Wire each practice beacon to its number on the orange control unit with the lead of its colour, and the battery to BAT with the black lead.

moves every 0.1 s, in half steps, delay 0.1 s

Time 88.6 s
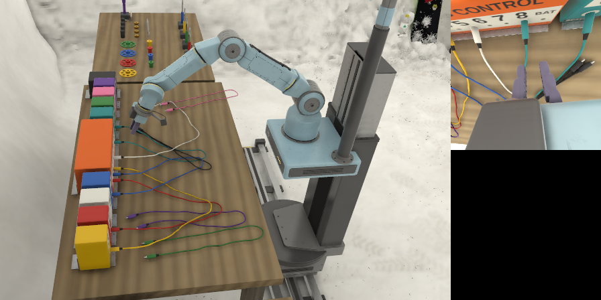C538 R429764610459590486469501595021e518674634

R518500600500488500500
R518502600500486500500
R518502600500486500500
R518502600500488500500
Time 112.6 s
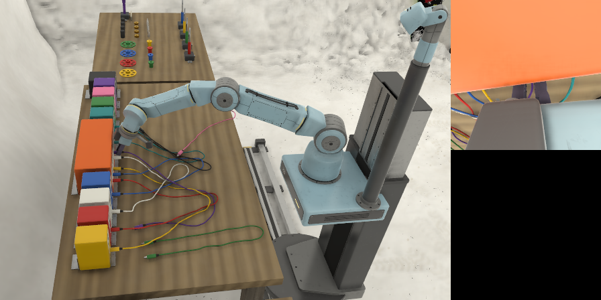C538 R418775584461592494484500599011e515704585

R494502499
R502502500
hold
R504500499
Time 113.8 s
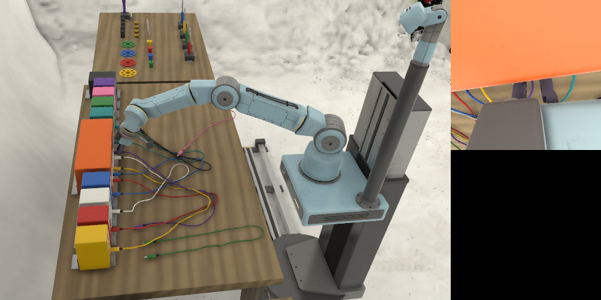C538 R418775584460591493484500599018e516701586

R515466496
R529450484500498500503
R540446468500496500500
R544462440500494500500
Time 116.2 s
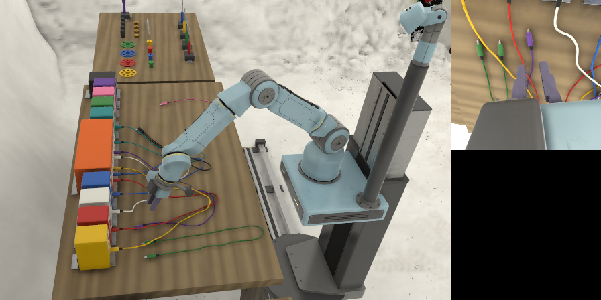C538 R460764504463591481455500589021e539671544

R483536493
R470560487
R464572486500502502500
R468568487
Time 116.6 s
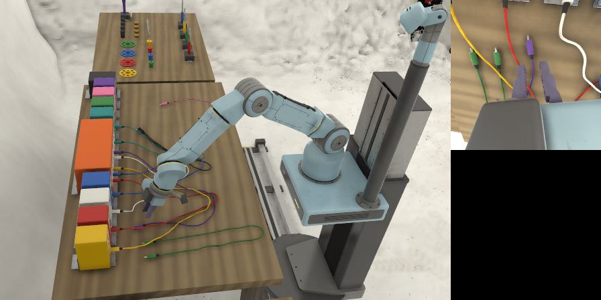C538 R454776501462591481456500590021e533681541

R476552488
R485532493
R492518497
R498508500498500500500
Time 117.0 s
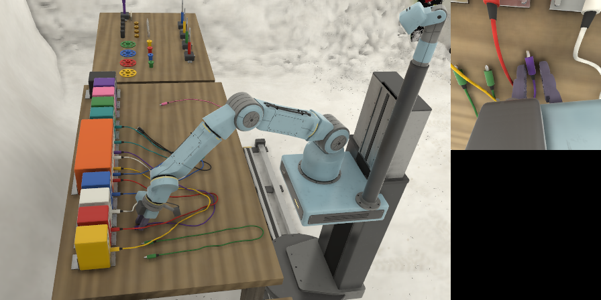C538 R451785500462591481456500590021e529689539

hold
hold
hold
R500500500500500500479
hold
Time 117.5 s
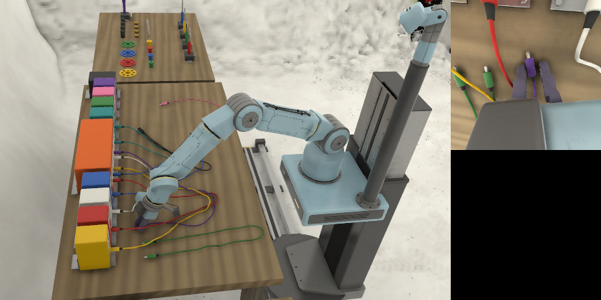C538 R451785500462590481456501590021e529689539

hold
hold
hold
hold
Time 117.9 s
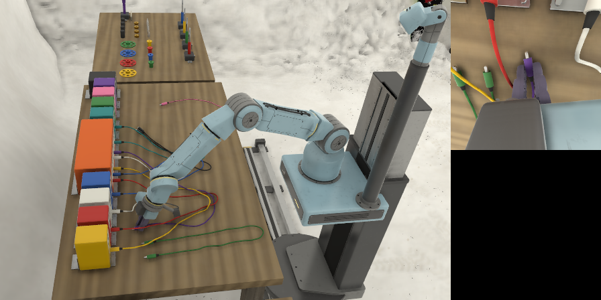C538 R451785500462590481456501590011e529689539

hold
hold
R500488500
R500472500
R500450500
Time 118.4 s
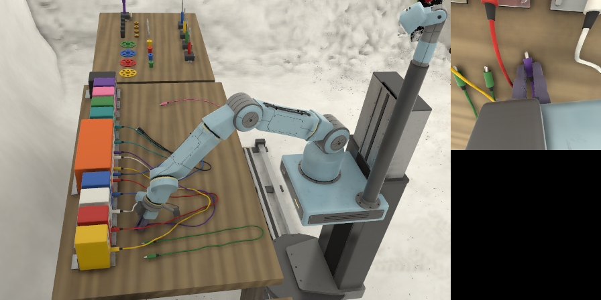C538 R451783499462590481456501590011e529688540

R500436500
R500430500
R500430500
R500446500
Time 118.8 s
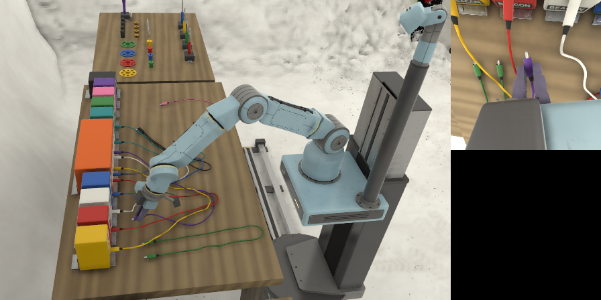C538 R451769499462590480456501590011e533680541

R500466500
R500484500
hold
hold
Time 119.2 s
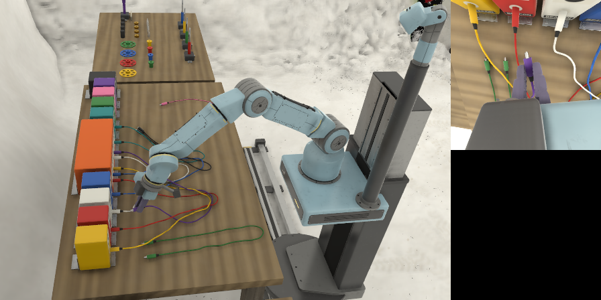C538 R451762499462590481456501590011e535677542

hold
B500498500
B500493500
B500485500
B500478500
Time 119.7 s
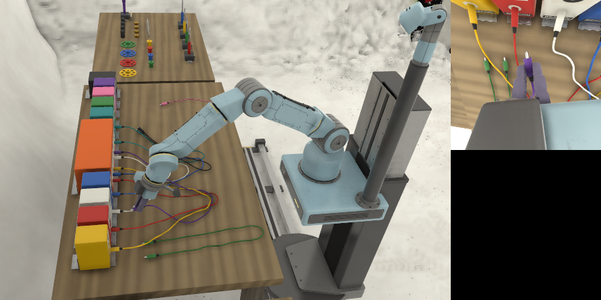C538 R450762501462590481456501590011e534678545

B500471500
B500464500
B500458500
B500453500
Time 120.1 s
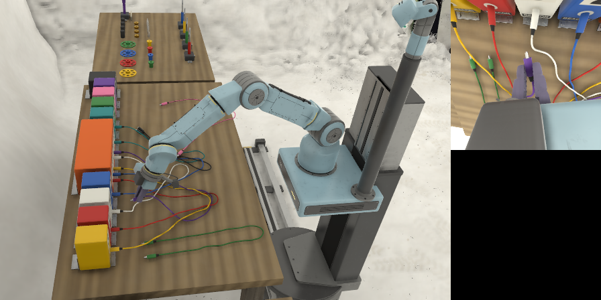C538 R448762515462590481456501590011e531678560

B500447500
B500443499
B500438499
B500436500
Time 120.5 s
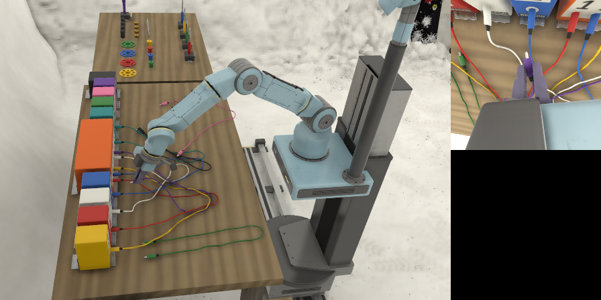C538 R444762539462590481456501590011e527678585

B500434500
B500432500
B500432500
B500432500
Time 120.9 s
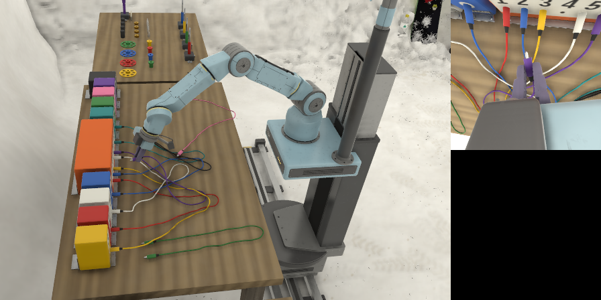C538 R439762565462590481456501590011e523677607

B500433500
B500434499
B500437499
B500440500
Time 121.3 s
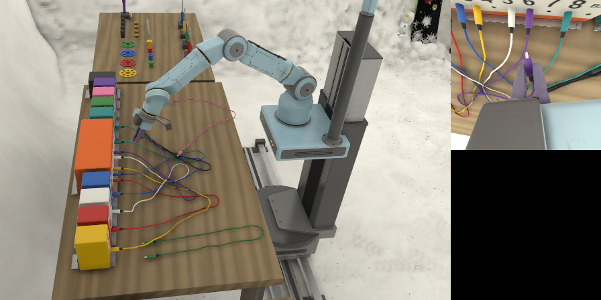C538 R434762597462590481456501590011e517678643

B500444500
B500449500
B500456500
B500461500
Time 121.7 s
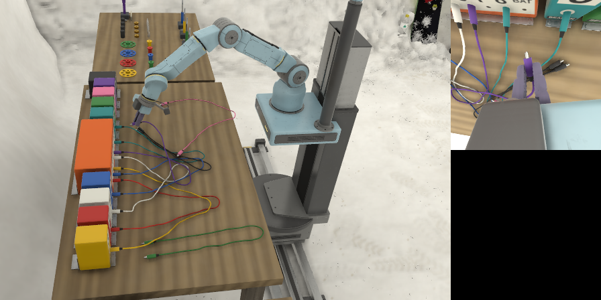C538 R429762621462590481456501590011e513677665

B500467500
B500475500
B500481500
B500489500
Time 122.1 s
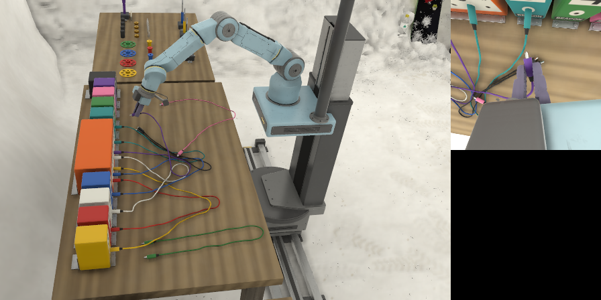C538 R427762634462590481456501590011e511678677

hold
hold
hold
hold
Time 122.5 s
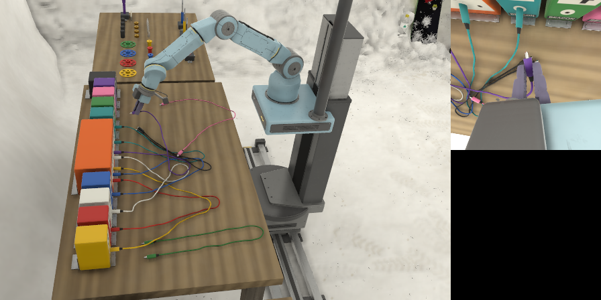C538 R427762635462590481456501590011e511678678

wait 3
R500500502
R493500517500502500500
R486500536500506500500
R478500563500512500500
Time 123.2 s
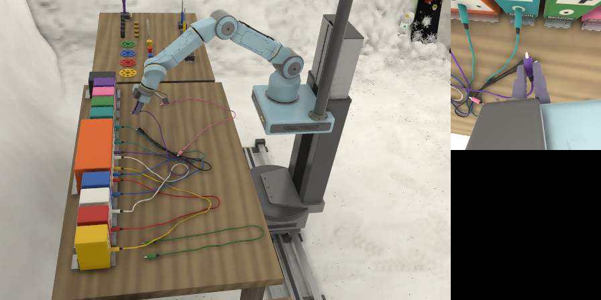C538 R426762637462590481457501590011e511677679

R468500584500516500500
R464498595500516500500
R464500595500516500500
R464500595500516500500
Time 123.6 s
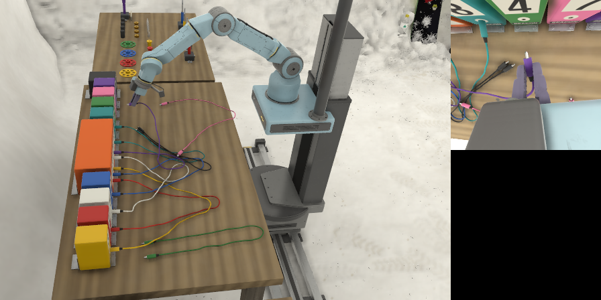C538 R420762654460590485466501594011e508677686

R464500597500516500500
R464500595500516500500
R467500590500516500500
R474500571500512500500
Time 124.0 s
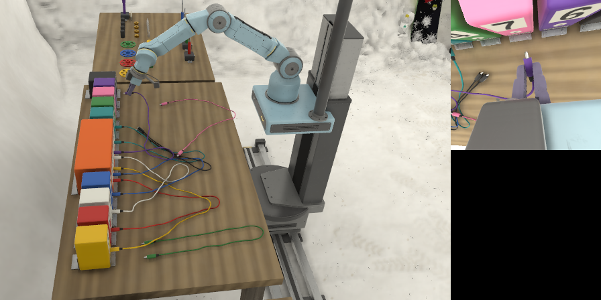C538 R411762677458590490480501598011e504679698

R482500548500508500500
R490500523
hold
hold
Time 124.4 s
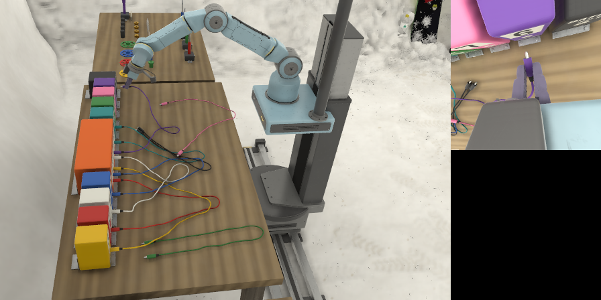C538 R408763686458590492484501599011e502681701

hold
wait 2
R500498498
hold
R500500498
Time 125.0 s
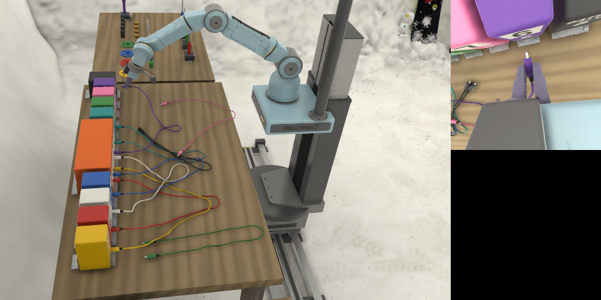C538 R408762686458590492484501599011e502680701

hold
hold
R500514500
R498530500
R494548501
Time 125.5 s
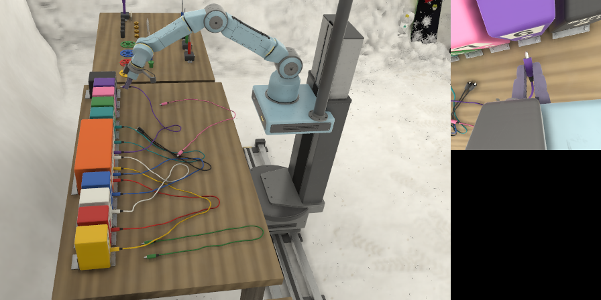C538 R408763686458590492484501599011e502681701

R492552501502500500500
R486544500
R478526496
R478512496
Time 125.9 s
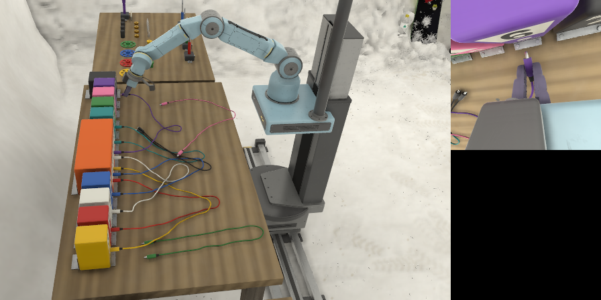C538 R405774686458591493484500599011e498690700

R480504497
R482500497
R480498497
R480500497
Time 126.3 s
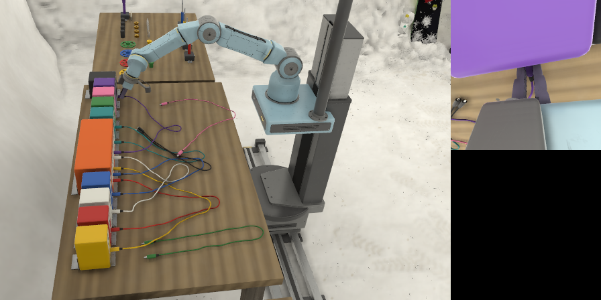C538 R401775685458591493484500599011e496695699

R478500496
R484500497
R486500498
R494500499
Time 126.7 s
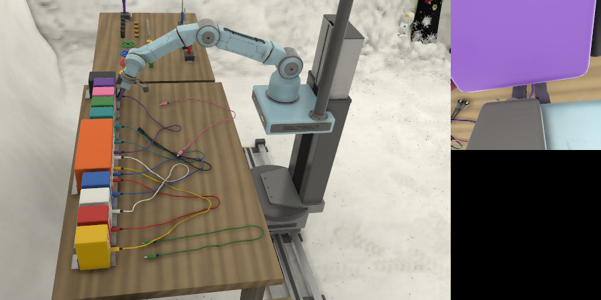C538 R400775685460591494485500599011e495697699

R502500500
R504500501
hold
hold
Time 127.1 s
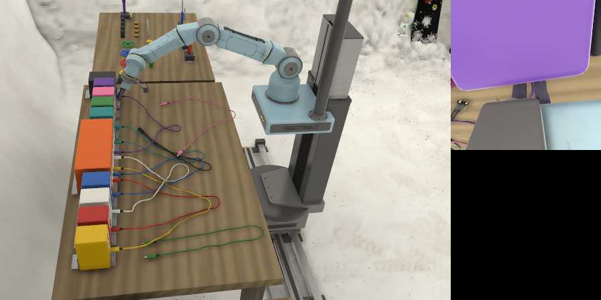C538 R400775685458590493484500599011e495695699

R504500501500500498510
R504500501500500498507
hold
hold
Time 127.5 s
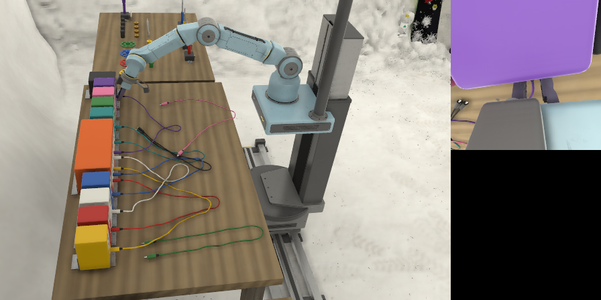C538 R400775685458591493484500599018e496695699

R502496500
R508482499
R516466499
R536452502500496500500
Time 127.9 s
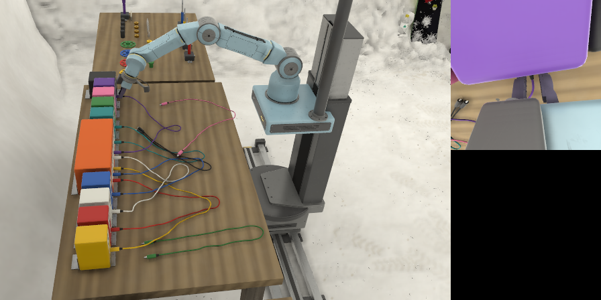C538 R402772685458591493484500599018e497691699

R560448508500492500503
R583464515500486500500
R596488518500480500500
R603500517500478500500
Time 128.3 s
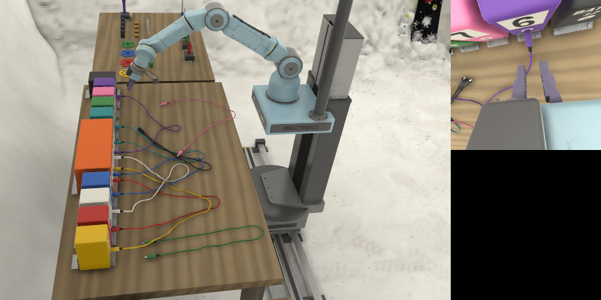C538 R416764687459590490476500597021e507672705

R605500515500478500500
R603502515500476498500
R603502517500476498500
R604502519500478498500
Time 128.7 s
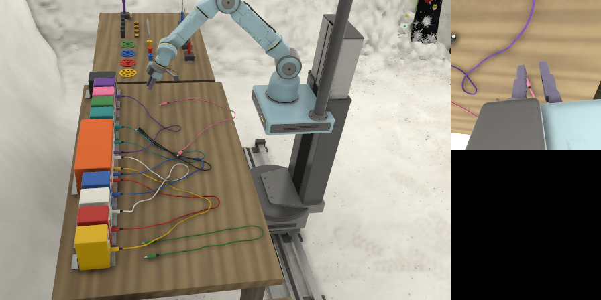C538 R439764690461590483460500592021e518660715

R601500516500478500500
R577500513498482500500
R551502510498488498500
R524502504500494498500
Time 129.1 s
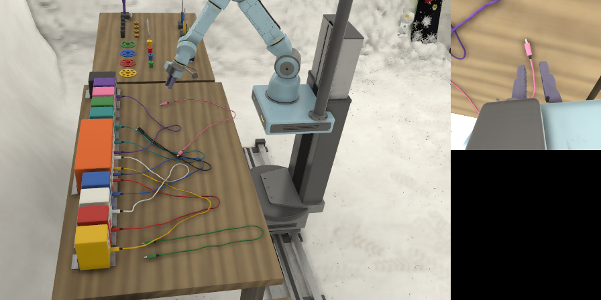C538 R458764694463590477447500585021e525654724

hold
R500500500
R500502502
R500504500
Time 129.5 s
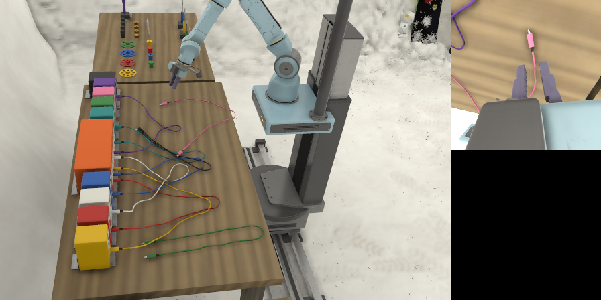C538 R460764694464591477446500584021e526654725

R492518497
R483536493
R474560488500498500500
R466574482
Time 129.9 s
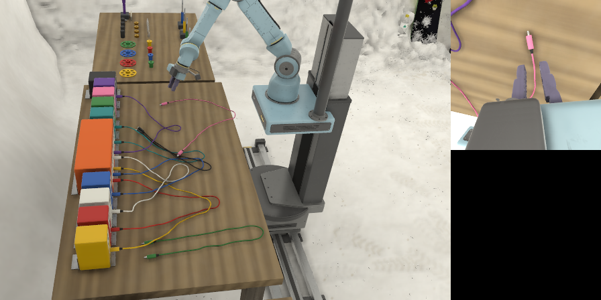C538 R457769693464591477446500584021e519659723

R470570485498498500500
R478554488
R487532494
R493518495
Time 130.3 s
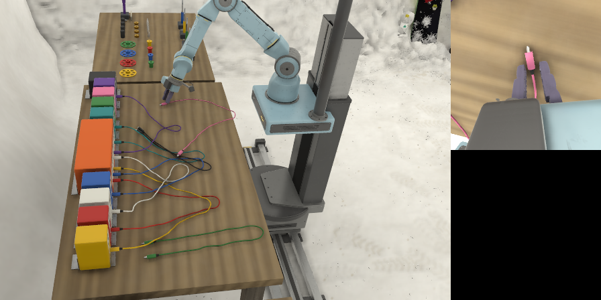C538 R452783690465590476445501583021e510669722

R496508497
hold
hold
hold
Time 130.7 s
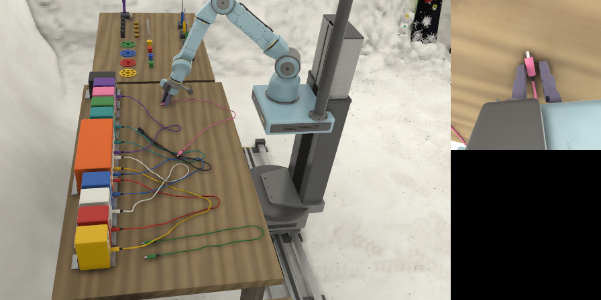C538 R451785690465590476445501583020e509670721

R500502500500500500479
hold
hold
hold
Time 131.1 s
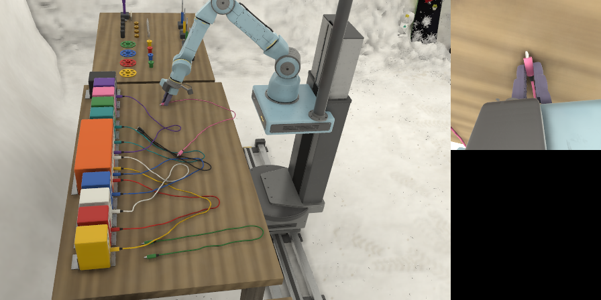C538 R451785690465590476445500583012e509670721

hold
hold
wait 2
R500484500
R500462500
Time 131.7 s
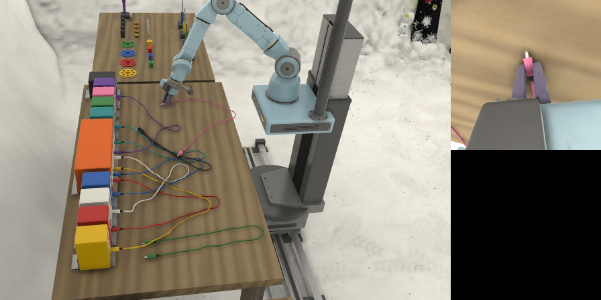C538 R451784690465590476445501583011e510669721

R498434500
R491420494500502500500
R470420483500510500500
R449434467500516500500
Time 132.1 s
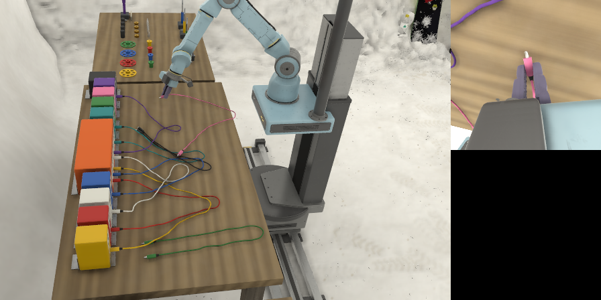C538 R449770689464590477446501584011e517660719

R428464456500522500500
R417484452500526500500
R411498447500528500500
R411500447500528500500
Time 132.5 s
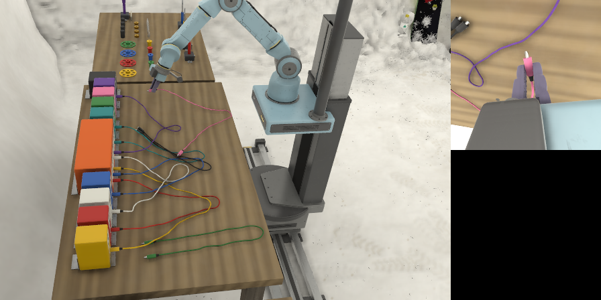C538 R433763679461591483461501592011e513665704

R411500447500528500500
R417500452502526500500
R435500463502520502500
R457500475500512502500
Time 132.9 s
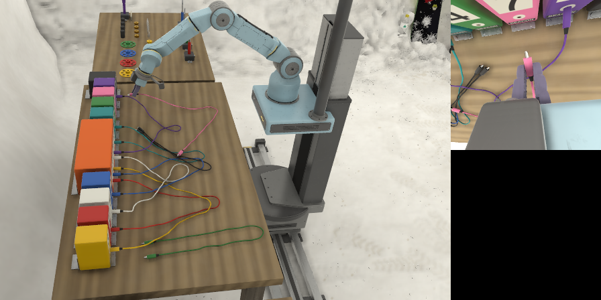C538 R415763668459591491480500598011e506679689

R479500491
R492500497500502500500
R500500500500502500500
hold
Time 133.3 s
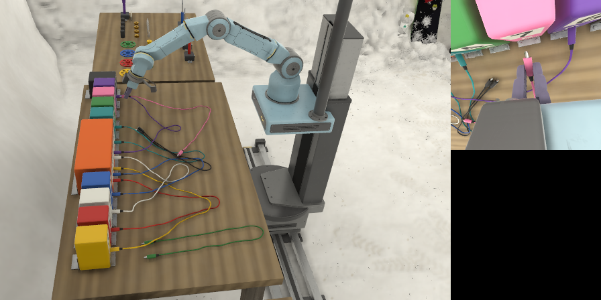C538 R411763666458591493484501599011e505682687

hold
hold
hold
R498520502
R496540501
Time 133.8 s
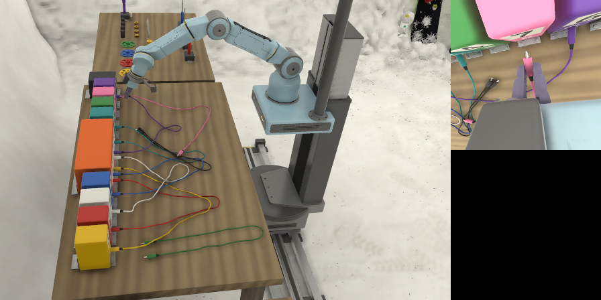C538 R411763666458590493485501599011e505682687

R492556501500498500500
R488554500
R480538499
R476518496
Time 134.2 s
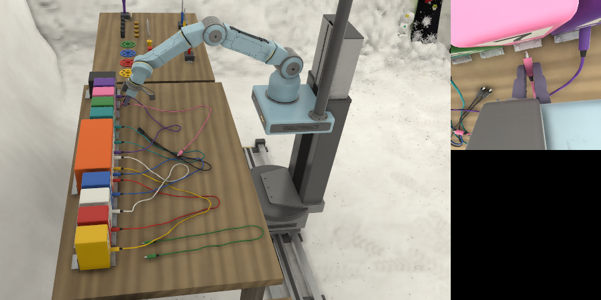C538 R408775666458591493484501599011e500691687

R476502496
R478498496
R476500498
R476500498
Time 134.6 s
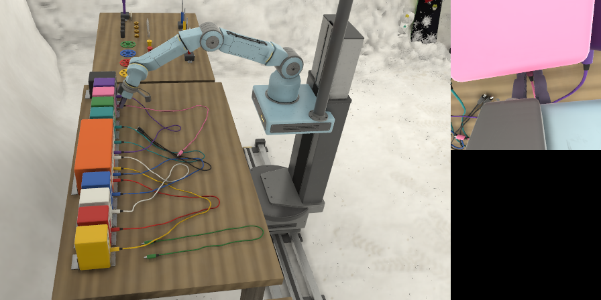C538 R405775665459591493484501599011e498695686

R478500498
R486500500
R492500501
R500500502
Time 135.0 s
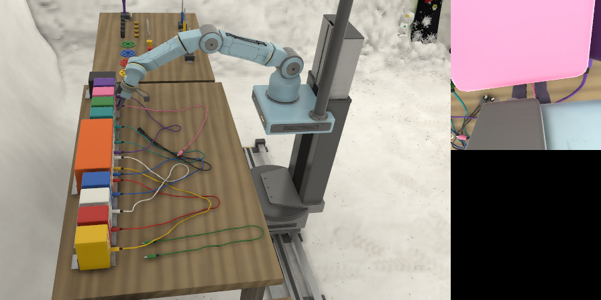C538 R403775665460591493484501599011e497698686

R502500502
hold
hold
R502500502502500500510
R502500502502500500507
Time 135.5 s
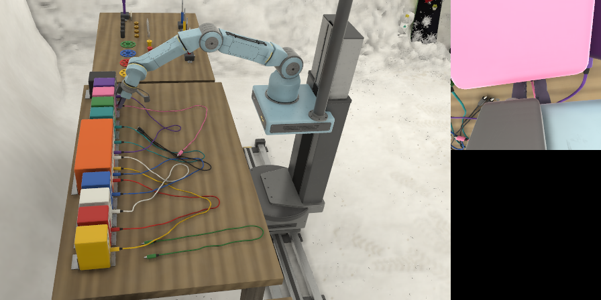C538 R404775665458591492484501599011e498696686

R502500502500500500500
hold
R502498502
R508482501
